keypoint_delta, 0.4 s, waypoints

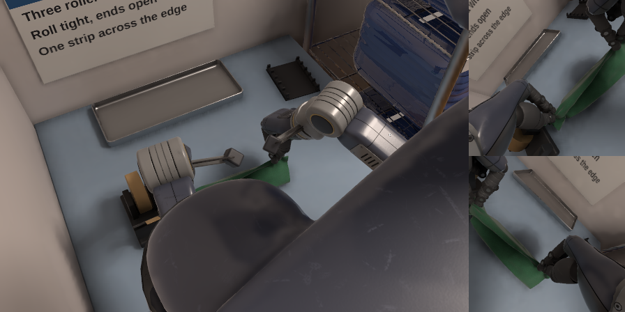R 63 734 583, 2 100 -3, -58 4 82, 0, tips 14 50 123, 24 46 124, 4 51 127, -10 43 56, -22 42 51. L -118 734 509, 0 100 -4, 16 -4 -99, 0, tips 15 -37 126, 24 -48 125, 7 -49 127, -10 -43 56, -22 -42 51. Base. Camera 1643, -3 78 62, 100 3 0

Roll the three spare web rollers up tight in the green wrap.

R495489509505499493505500493t503516493i496492497m502489493r500500500l500500500 L498489507501499493501500493t503469488i497509497m497513493r500500500l500500500 B500500500
